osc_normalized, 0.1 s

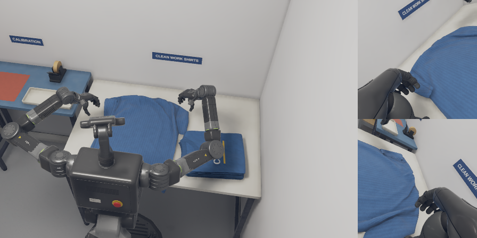R 590 -285 986, 4 8 -100, 58 81 8, 60, tips 15 9 124, 21 84 125, 4 84 125, -13 84 121, -28 87 109. L 496 227 964, -1 -19 -98, -91 42 -7, 60, tips 15 -9 124, 21 -84 125, 4 -84 126, -12 -85 122, -28 -87 109. Base. Camera -762 -369 2444, 65 6 -76, 13 -99 4

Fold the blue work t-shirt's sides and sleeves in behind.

[0.002, 0.001, -0.035, -0.007, -0.011, 0.000, -0.26, 0.000, 0.000, 0.000, 0.000, 0.000, 0.000, 0.000, 0.000, 0.000, 0.000, 0.000, 0.000, 0.000, 0.000, 0.000, 0.002, 0.004, -0.039, 0.000, 0.000, 0.000, -0.25, 0.000, 0.000, 0.000, 0.000, 0.000, 0.000, 0.000, 0.000, 0.000, 0.000, 0.000, 0.000, 0.000, 0.000, 0.000, 0.000, 0.000, 0.000]
